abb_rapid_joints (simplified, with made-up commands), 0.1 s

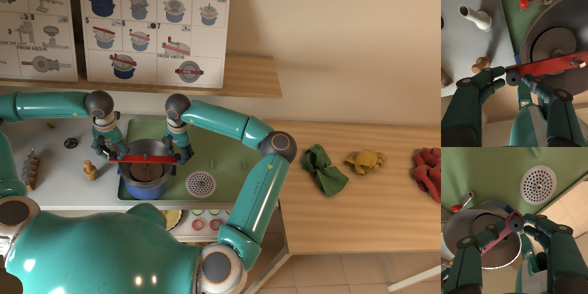R joints 110 44 -81 101 -75 85 15, 423 -33 175, 0 0 -100, -45 -89 0, 30, tips 0 -24 146, 12 23 146, -12 23 147. L joints 89 66 -60 122 -80 96 -17, 373 170 171, 0 0 -100, -6 -100 0, 30, tips 0 24 145, 12 -23 147, -12 -23 147. Torso joints 475. Base. Camera -162 -180 1033, 61 1 -79, 18 -98 13
T_ROB_R: MoveAbsJ [109.6,44.3,-80.7,100.7,-75.2,85.1,15.4], v10, fine, tool0;
T_ROB_R: g_MoveTo 30.1;
T_ROB_R: Set_thumb [0.0,-24.1,145.6];
T_ROB_R: Set_index [11.5,22.9,146.3];
T_ROB_R: Set_middle [-11.5,23.4,146.7];
T_ROB_L: MoveAbsJ [88.7,66.2,-59.7,122.4,-80.0,95.9,-16.9], v10, fine, tool0;
T_ROB_L: g_MoveTo 29.8;
T_ROB_L: Set_thumb [0.0,23.6,145.1];
T_ROB_L: Set_index [11.5,-23.4,146.8];
T_ROB_L: Set_middle [-11.5,-23.3,146.6];
Set_torso [475.1];
Set_base [0.0,0.0,0.0];

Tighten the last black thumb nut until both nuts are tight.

T_ROB_R: MoveAbsJ [107.2,43.8,-77.8,100.5,-76.6,87.3,-14.3], v150, fine, tool0;
T_ROB_R: g_MoveTo 30.7;
T_ROB_R: Set_thumb [0.0,-24.2,145.5];
T_ROB_R: Set_index [11.5,23.1,146.2];
T_ROB_R: Set_middle [-11.5,23.2,146.6];
T_ROB_L: MoveAbsJ [89.2,66.7,-60.8,122.5,-80.0,94.9,12.7], v50, fine, tool0;
T_ROB_L: Set_thumb [0.0,23.7,145.1];
T_ROB_L: Set_index [11.5,-23.2,146.8];
T_ROB_L: Set_middle [-11.5,-23.1,146.6];
Set_base [-0.1,0.0,0.0];
